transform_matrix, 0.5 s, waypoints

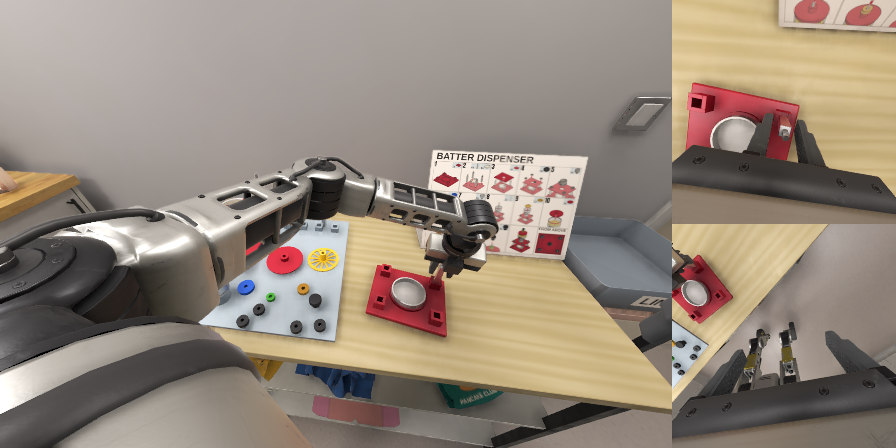R 365 -172 330, 0 0 -100, 0 -100 0, 110. L 560 76 79, 24 9 -97, 34 -94 0, 31. Base. Head 39 39. Camera 107 54 530, 60 49 -63, 63 -78 0
right matrix: 1.000 0.000 0.000 0.365 0.000 -1.000 0.001 -0.172 0.000 -0.001 -1.000 0.330; gripper: 0.110
left matrix: 0.908 0.342 0.243 0.560 0.330 -0.940 0.089 0.076 0.259 0.000 -0.966 0.079; gripper: 0.031
base: 0.000 0.000 0.000
head: 0.678 0.682

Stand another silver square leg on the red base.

left matrix: 0.907 0.342 0.243 0.560 0.331 -0.940 0.088 0.081 0.259 0.001 -0.966 0.142
